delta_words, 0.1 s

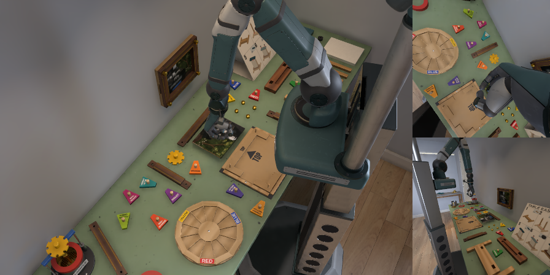R 34 1154 853, 58 80 -16, -77 60 22, 0, tips 18 37 106, 18 57 108, 6 44 74. Base. Camera 1424, -3 80 60, 100 3 0

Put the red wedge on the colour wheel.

R down 19 open 1t500500499i499500500m500500500 B500500500
